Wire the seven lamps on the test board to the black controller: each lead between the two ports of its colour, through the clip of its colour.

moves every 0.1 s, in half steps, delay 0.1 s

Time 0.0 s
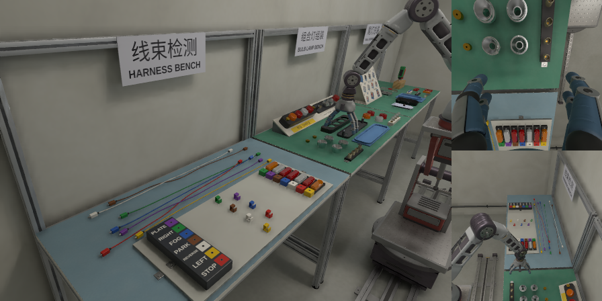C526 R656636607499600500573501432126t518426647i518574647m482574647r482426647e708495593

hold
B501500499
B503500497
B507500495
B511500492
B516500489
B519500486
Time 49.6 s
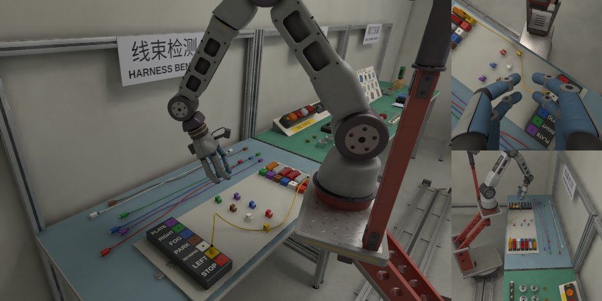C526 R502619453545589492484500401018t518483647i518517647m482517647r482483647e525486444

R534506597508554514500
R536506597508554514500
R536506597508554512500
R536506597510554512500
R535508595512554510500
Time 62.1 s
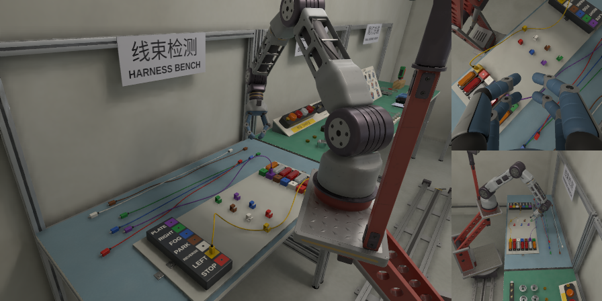C526 R535620532505587451401500490018t518483647i518517646m482517647r482483646e559500502

R418504444517444505500
R417508441515444507500
R417506441515444509500
R416506443512446510500
R418506444512446510500
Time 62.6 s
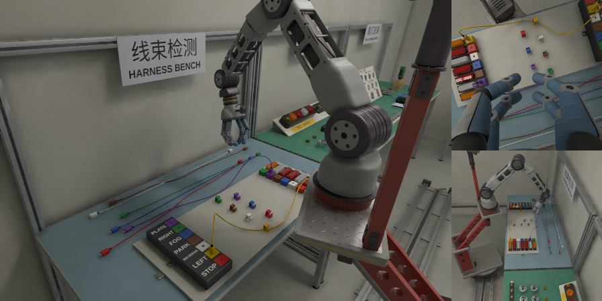C526 R514621518520594472418500443018t518483647i518517646m482517647r482483646e543494487

R418506444512444512500
R419506442510444514500
R418506444508444514500
R418508444508446515500
R419510442505444517500
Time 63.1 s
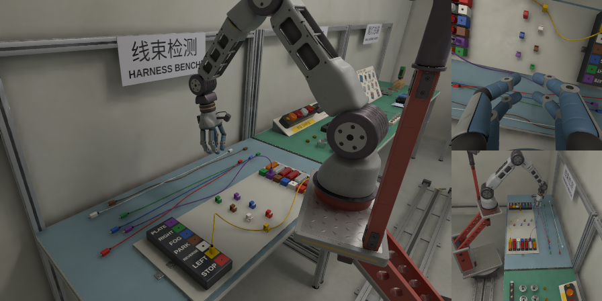C526 R492623503519598491455500411018t518483647i518517646m482517647r482483646e531492472

R417514441503444517500
R413520441504444515500
R409524438501446516500
R407532436499444516500
R402540435498444514500
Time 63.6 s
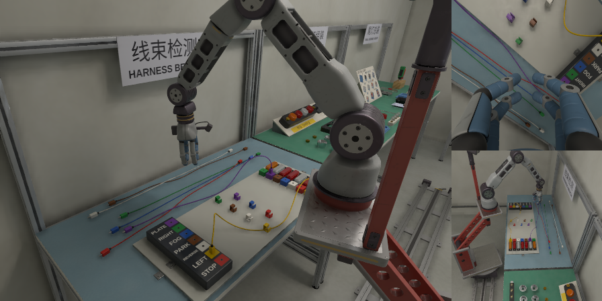C526 R469628488507600500504500400018t518483647i518517646m482517647r482483646e522494461

R398552432498446512500
R396562430496448510500
R398572432497452508500
R400578434497458506500
R407580438497462506500
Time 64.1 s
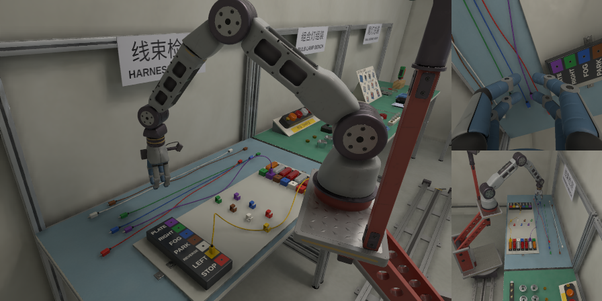C526 R443643470500600500549500413018t518483647i518517646m482517647r482483646e505508453

R414576443497466504500
R432568456497474504500
R453560468498482502500
R473552481500488502500
R484548489500492502500
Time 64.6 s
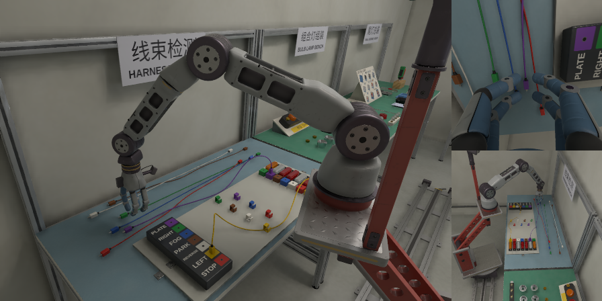C526 R425660458498600497569499427018t518483647i518517646m482517647r482483646e491529447

R492542497
R496536499
R500522500
R500510500
hold
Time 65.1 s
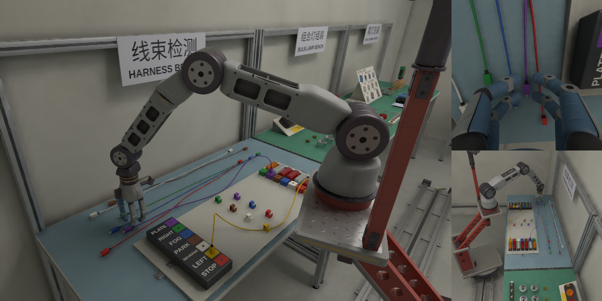C526 R423669457498600497570500429018t518483647i518517646m482517647r482483646e488538446

hold
R502510500
R502520500500498500500
R502528500
R500526500500498500500
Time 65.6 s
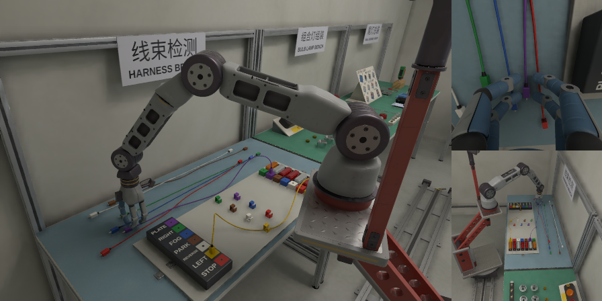C526 R423672457498600497571500429018t518483647i518517646m482517647r482483646e488540446

R500524500
R500520500t500502500i500499500m500498500r500501500
R500514500t500505500i500495500m500495500r500504500
R500508500
R500508500t500505500i500495500m500495500r500504500
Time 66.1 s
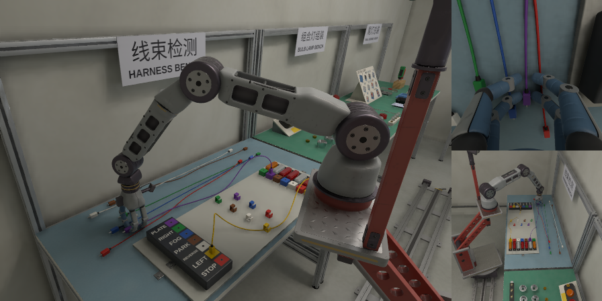C526 R423677457498600497571500430013t519486647i518515646m482514647r482485646e487544447

Rt500505500i500495500m500499500r500500501
Rt500505500i500495500r500499500
Rt500505500i500495500m500500499
Rt500505500i500495500
R505508497t500505500i500495500
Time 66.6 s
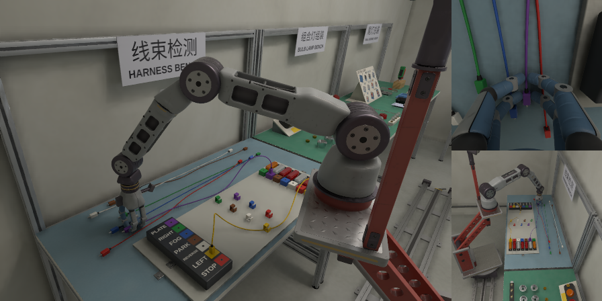C526 R423676457497600498571500430001t519491647i518508647m482514647r482485647e487544447

R505508497t500506500i500495500r500501500
Rt500507499i500494499
Rt500508499i500493499
Rt500512494i500484492m500487495r500514494
Rt500529481i500461472m500463478r500538477
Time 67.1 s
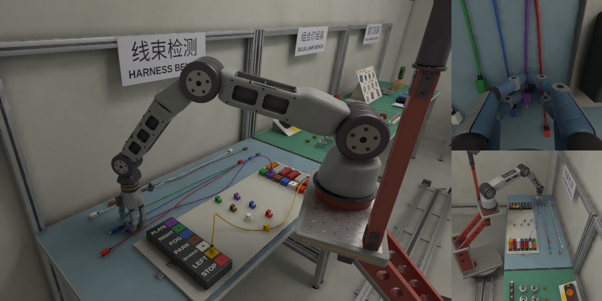C526 R423676457497600498571501430000t519493649i518507648m482514646r482485647e487544446

Rt500541466i500447447m500449456r500552456
Rt500543462i500446440m500447448r500553449
Ri500447442m500447450r500553450
Rt499541464
hold
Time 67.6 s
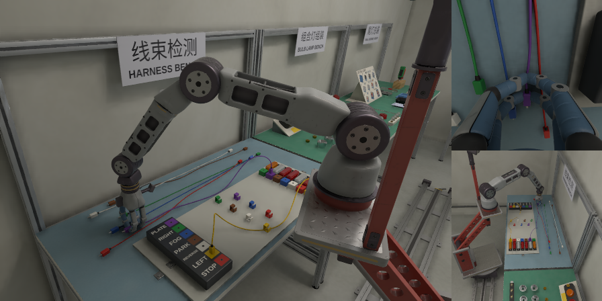C526 R423677457498600498571500430000t519496646i518505646m482511645r482488645e486544446

hold
R506488501
R510470504500500500500
R514448502502500500500
R516436501502500498500
R521420495505500495500
R528406491505500493500
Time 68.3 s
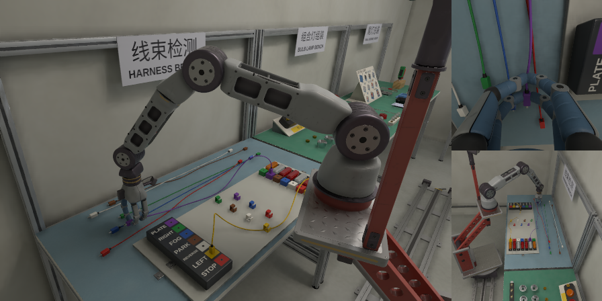C526 R426668457498600499571500430000t519496646i518505646m482511645r482488645e489535446

R535392484508498491500
R540384482510498490500
R542380477510500490500
R547376473512500488500
R550376470513500486500
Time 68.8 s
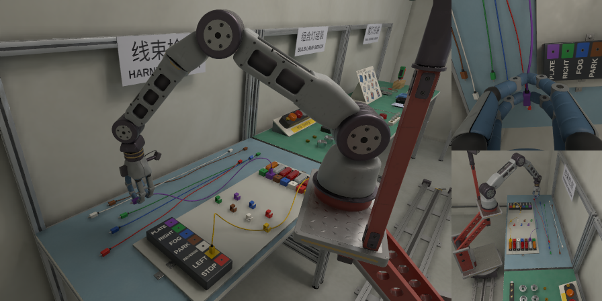C526 R435640453505600506572500430000t519497646i518505646m482511645r482488645e499512440

R550378468513498484500
R552384468515498484500t500541464
R554390467517498483500
R555398465517500483500
R555410465517500483500
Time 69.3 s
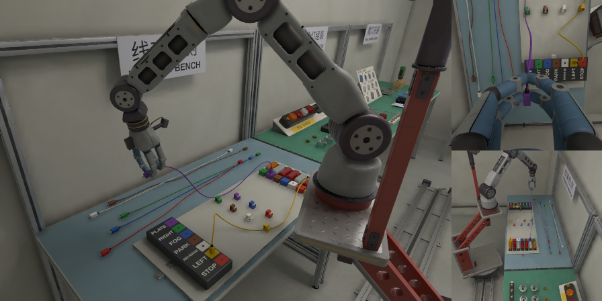C526 R449610446517597518572501431000t519497646i518505646m482511645r482488645e514493431

R554424467517500483500
R552440470515498482500
R545458475513498484500
R538472480513500486500
R531488485510500490500
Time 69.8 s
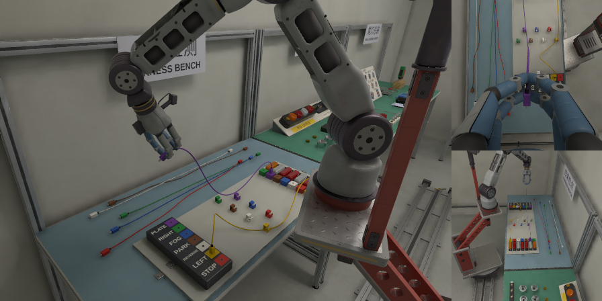C526 R463591438529590532573500432000t519497646i518505646m482511645r482488645e524484423

R524498488508500491500
R517508495505500495500
R511514498503500496500
R508514499
R504514501
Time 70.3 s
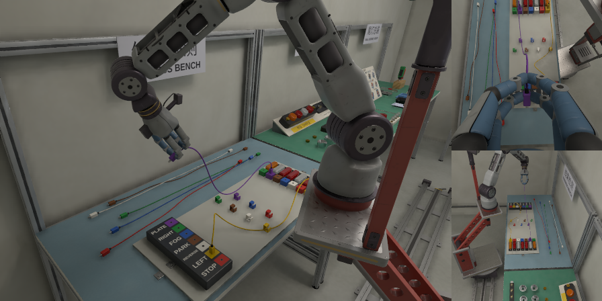C526 R469591436535586537573500432000t519497646i518505646m482511645r482488645e525484420

R502512502
R502510502
R502506500
R502504500
hold
